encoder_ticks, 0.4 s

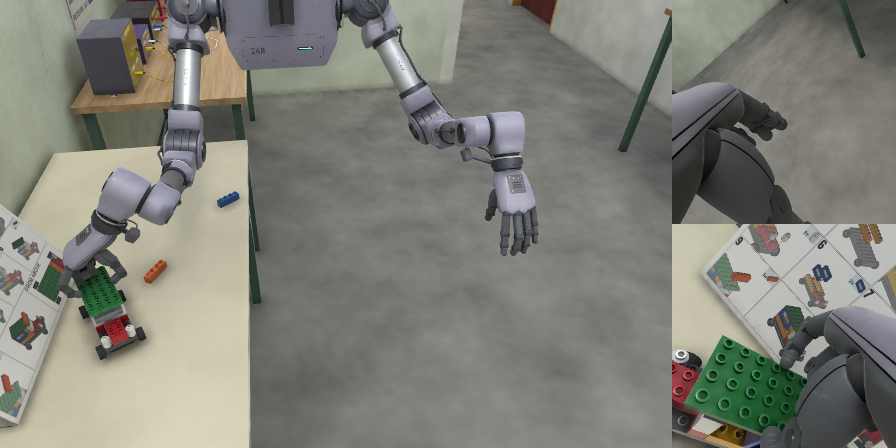R joints 35 7 70 -28 -89 64, 609 -427 103, 2 -1 -100, 33 -94 1, 35, tips 15 13 112, 24 81 114, 5 45 64, -12 43 57, -28 40 51. L joints 26 26 93 25 -82 1, 592 425 134, 0 0 -100, -100 0 0, 96, tips 15 12 123, 26 -105 124, 5 -106 125, -16 -106 122, -40 -102 103. Torso joints 387. Base. Camera 1396 -45 846, -77 11 -62, 14 99 0
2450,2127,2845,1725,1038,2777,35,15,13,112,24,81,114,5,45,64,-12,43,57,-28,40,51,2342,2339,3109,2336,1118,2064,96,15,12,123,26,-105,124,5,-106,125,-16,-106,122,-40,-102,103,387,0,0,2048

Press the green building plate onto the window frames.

2447,2127,2842,1725,1044,2781,20,15,22,111,23,72,112,5,45,64,-12,43,56,-27,40,51,2342,2339,3109,2337,1118,2064,96,15,12,123,26,-105,124,5,-106,125,-16,-106,122,-40,-102,103,387,0,0,2048
